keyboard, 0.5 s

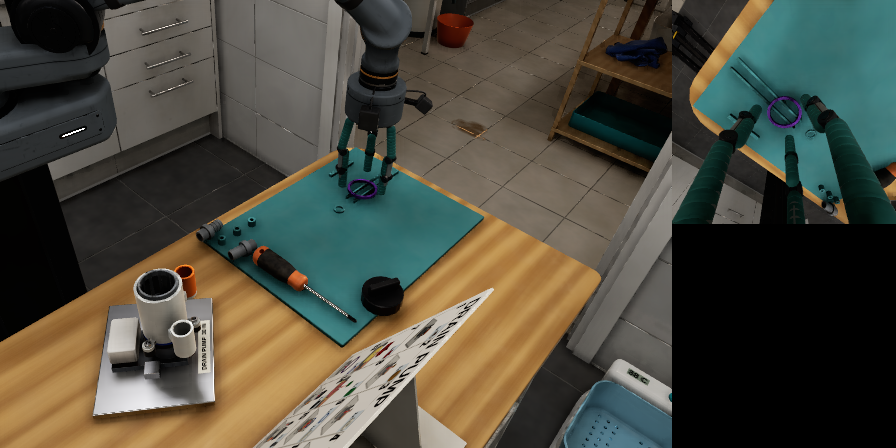R 106 627 862, 0 100 0, 74 0 -67, 70. Base. Camera 672, 5 65 75, 100 -8 0

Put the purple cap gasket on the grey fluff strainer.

> f13 s1
